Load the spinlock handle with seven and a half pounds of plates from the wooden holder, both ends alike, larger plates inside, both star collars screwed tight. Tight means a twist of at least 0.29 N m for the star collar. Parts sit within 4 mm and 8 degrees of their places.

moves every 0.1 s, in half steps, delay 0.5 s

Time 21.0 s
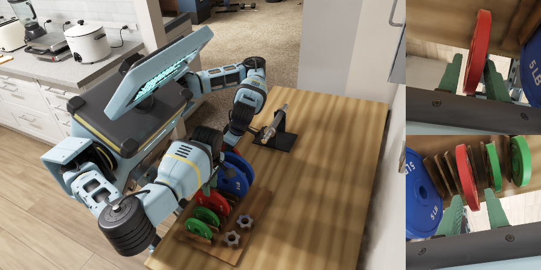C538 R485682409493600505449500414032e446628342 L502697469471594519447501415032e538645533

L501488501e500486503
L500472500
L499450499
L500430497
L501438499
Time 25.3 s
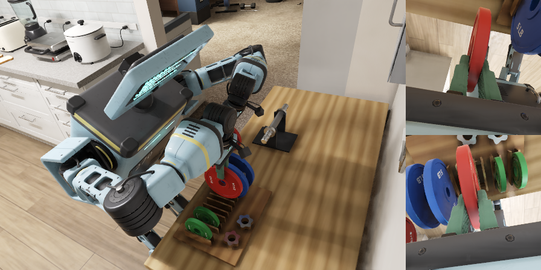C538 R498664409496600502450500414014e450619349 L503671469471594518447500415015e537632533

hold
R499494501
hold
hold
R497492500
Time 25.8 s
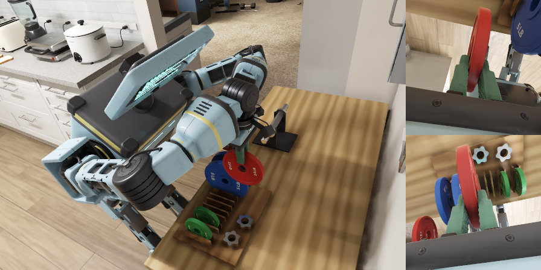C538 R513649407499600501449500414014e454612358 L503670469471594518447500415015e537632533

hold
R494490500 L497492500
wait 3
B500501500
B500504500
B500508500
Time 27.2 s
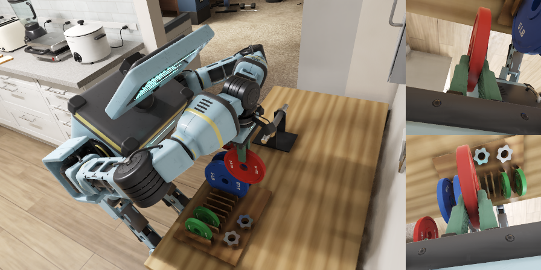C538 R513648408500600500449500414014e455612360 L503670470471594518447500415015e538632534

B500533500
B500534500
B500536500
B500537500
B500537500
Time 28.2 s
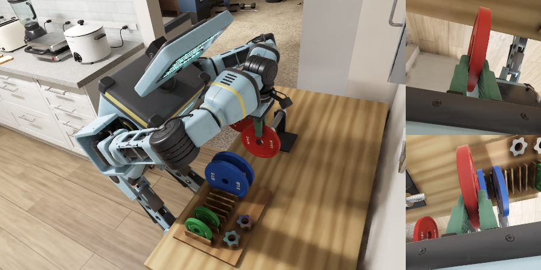C538 R530648435500600500449500414014e472612387 L519670497471594518447500415015e554632561

B500527500
R499494499 B500523500
B500520500
L497492500 B500516500
B500512500
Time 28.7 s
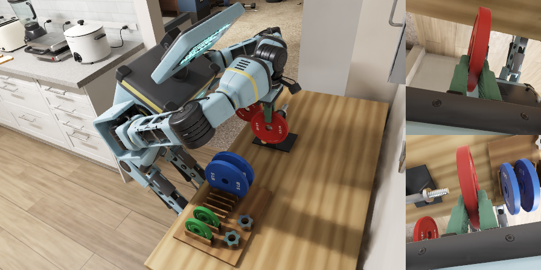C538 R540648452500600500449500414014e481612404 L529670514471594518447500415015e564632578

B500507501
hold
hold
hold
hold
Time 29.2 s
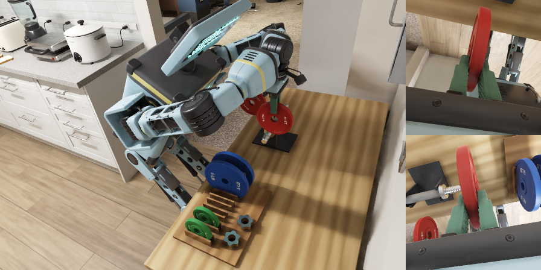C538 R546648463500600500449500414014e488612415 L536670525471594518447500415015e570632589

hold
R494504502 L508500509499498499500
R488520505 L519508521497496497500
R482544510 L532518542498494494500
R476562516 L542526562495494491500
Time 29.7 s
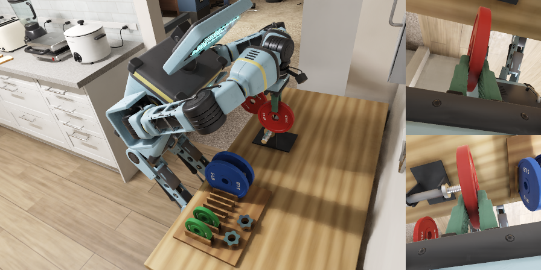C538 R547648464500600500449500414014e489612416 L536670527471594518447500415015e571632591

R472574517 L547530576494494490500
R469578517 L550528581494492487500e446518599
R469582517 L559524576494494484500
R471580518e502536487 L569522562493498483500
R476568518e506526498 L581522525491502481500
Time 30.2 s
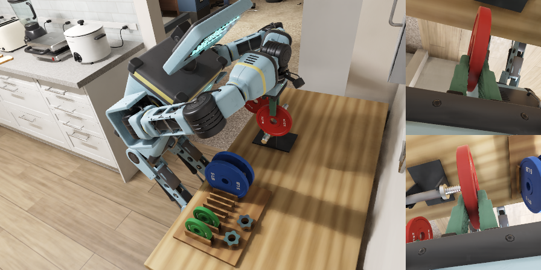C538 R545654465500600500449500414014e489615414 L541674531474595515449500414014e569634598

R481550514e507520502 L587520487491506481500
R488530508500500500500e504512502 L576514462492508485500
R493512504 L559510458495508488500
R494498502 L537504470496506493500
L519498483
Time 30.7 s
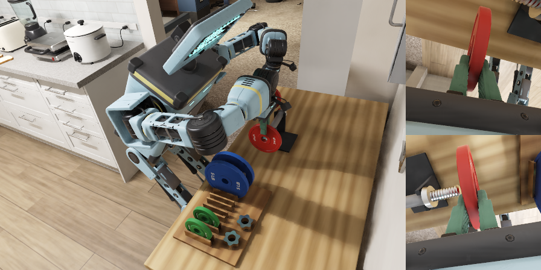C538 R538679470500600500449500414014e489626409 L557683551487599507454500411015e555641623

R499492501 L506494492499500499500
hold
hold
hold
hold
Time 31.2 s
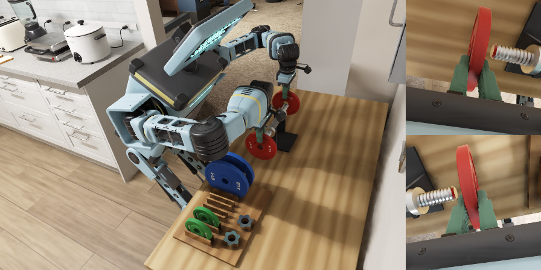C538 R535688472500600500449500414014e490630409 L575689545499600501449500414015e559643619

L499492499499500499500
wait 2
R501492504 L497488500
R504492510 L496484496
R507492517 L494482490
R510492523501500499500 L490484482500498500500e509488486
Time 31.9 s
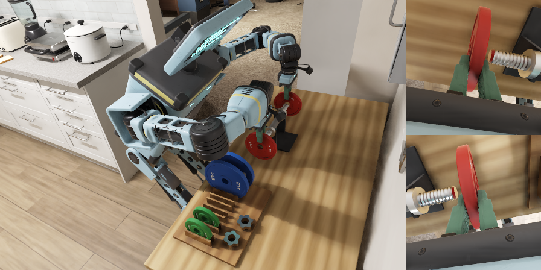C538 R535688473500600500449500414014e490630409 L576689543500600500449500414015e559643618

R514492528 L483488475e512488481
R517494531 L481492469499500499500e514494480
R522494540 L475494460e520496466
R526492547 L472492453e524492460
R524492545 L472492453
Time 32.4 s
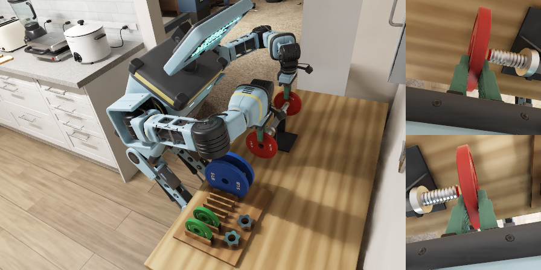C538 R536688475500600500449500414014e491630411 L576688542500600500449500414015e560643617

R520492541 L476492457
R514492528 L482494471
R508492515 L488492484
R502492506 L495492494
hold
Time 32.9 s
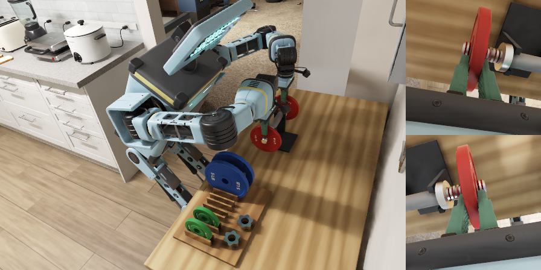C538 R542688485500600501449501414014e498630420 L570688533500600500449500414015e565641609

hold
R499498501501500499514 L497498500499500501514
R497500500501500499511 L497498500499500501511
L499498501500500500500
R499500499 L501500501
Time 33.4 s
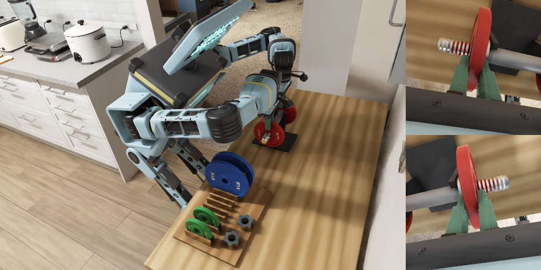C538 R546688491500600500449500414014e501630427 L566688526500600500449500414015e568641603

R500490500 L501492501
R500476500 L500478500
R500458500 L500458500
R497442497 L503446503
R490434482496500496500 L512446519
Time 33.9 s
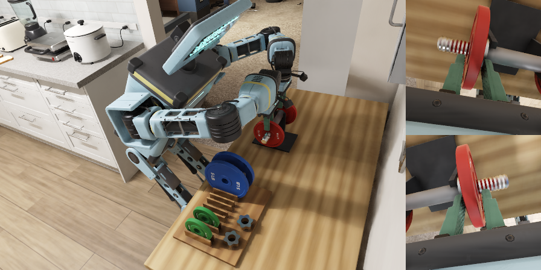C538 R545688491501600501449501414025e501630426 L566687526500600500449500414026e568641603

R482440462495500491507 L522456540499500501507
R470458436495500491500 L536478564e470500559
R458480414494500490500 L543496582499500501500e459504571
R453492405494500490500 L534504574
R452496404493500493500 L517502552497500500500
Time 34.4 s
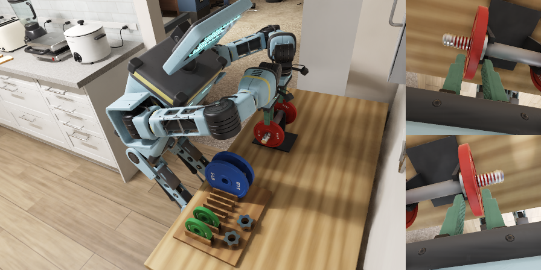C538 R545679491501600501449501414025e500626427 L566679526500600500449500414026e568638602

R450494402493500493500e422498422 L483494496
R452492404495500491500e415494428 L452486441
R450492402495500491500 L440484414
R450490402493502493500 L440484411
R452488406493502493500 L441484413e539474414
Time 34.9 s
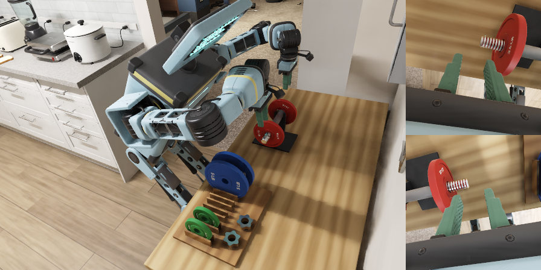C538 R536669472510599495449501414032e488620410 L575674543499600498449498414033e560638617

R453486408494500490500 L443484414e532468410
R453488405494500490500 L441486413
R452490406492500491500 L441486413500500500500
R454490409492500491500 L444484413
R458490417494500490500 L446484415500500500500e503466395
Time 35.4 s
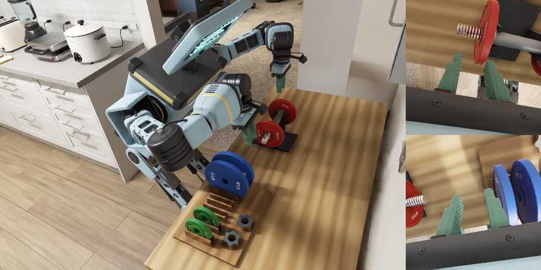C538 R522667445519598490449501414032e463621391 L564671530499600497449497414033e566635606

R468494437496500493500 L447486419
R478496460497500497500e453508499 L450486426500500500500
R491498481 L465490448503498500500
R499498496 L479494470
L491498487
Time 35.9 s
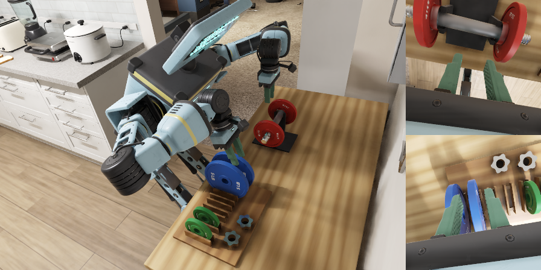C538 R509664420529594484449500414032e435627380 L547666506500600498449498414033e572627579

hold
hold
hold
hold
hold
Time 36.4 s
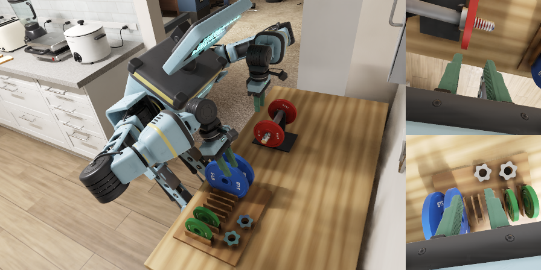C538 R504663410532593482449500414032e423630380 L536663490500600500450500413033e570621558

R503502500 L503500500
hold
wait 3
B500498500
B500494500
B500490500
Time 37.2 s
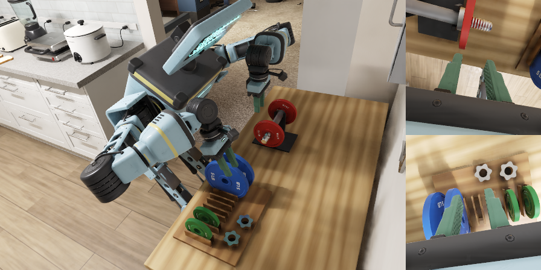C538 R505663410532593482449500414032e423630380 L536663489500600500450500413033e570621557

B500486500
B500483500
B500480500
B500477500
B500473500
B500470500
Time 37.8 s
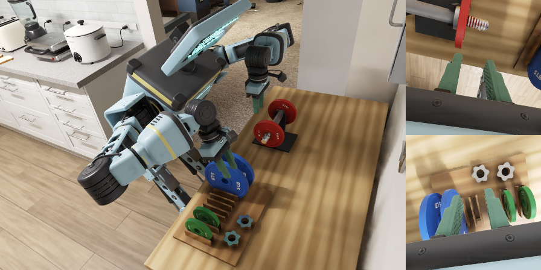C538 R503663407532593481449500414032e422630377 L534663487500600500450500413033e569621555

B500468500
B500467500
B500465500
B500464500
B500463500
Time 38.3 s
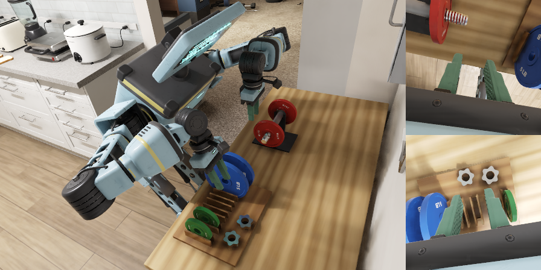C538 R497663396532593481449500414032e416630367 L528663476500600500450500413033e563621545

B500463500
B500462500
B500463500
B500464500
B500465500
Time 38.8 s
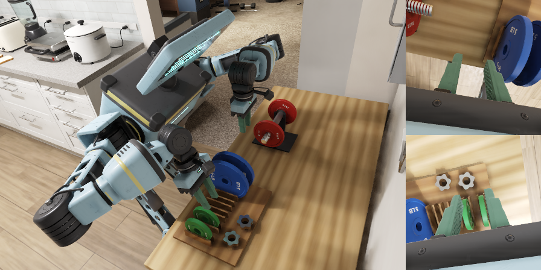C538 R487663379532593482449500414032e406630351 L518663459500600500450500413033e553621529

B500466500
B500469500
B500471500
B500474500
B500477500
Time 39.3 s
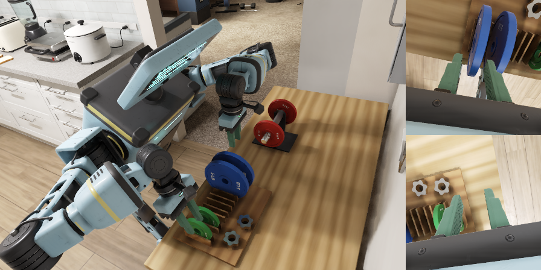C538 R476663362532593482449500414032e396630333 L507663441500600500450500413033e543621511

B500480500
B500483500
B500487500
B500491500
B500494500
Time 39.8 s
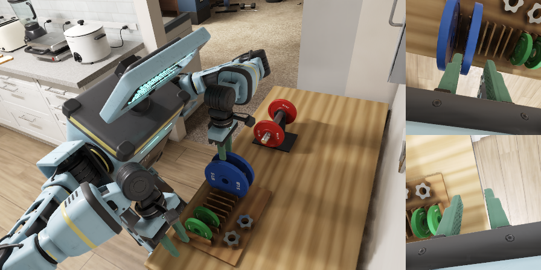C538 R468663348532593482449500414032e387630319 L499663427500600500450500413033e534621496

hold
hold
hold
L493510493
L484524479
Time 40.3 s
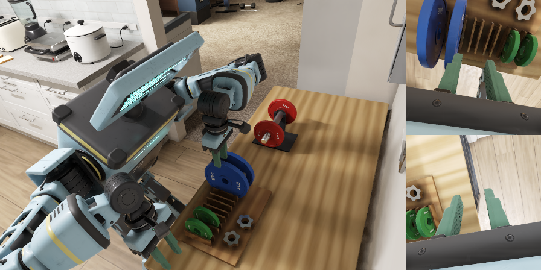C538 R464663341532593482449500414032e383630311 L495663420500600500450500413033e530621489

L470544463
L459560451
L455570444
L454570442
L456564448e480522435
